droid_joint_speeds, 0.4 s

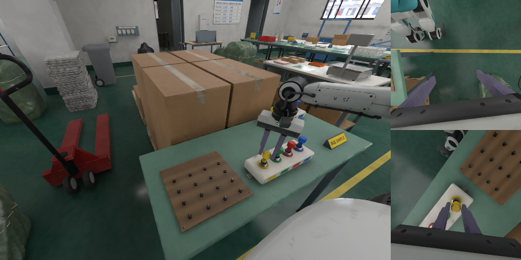R joints 49 100 -56 107 -85 82 -103, 327 -525 103, 1 0 -100, 93 36 1, 35. L joints 141 60 -124 101 -65 97 -144, 417 342 281, 0 0 -100, 0 100 0, 128. Torso joints 350. Base. Camera 141 -50 527, 66 -46 -59, -58 -82 0

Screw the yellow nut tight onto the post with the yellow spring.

[0.09, -0.02, -0.08, 0.00, -0.02, 0.02, -1.55, 0.82, 0.00, 0.00, 0.00, 0.00, 0.00, 0.00, 0.00, 0.00, 0.001, 0.000, 0.000, 0.000]
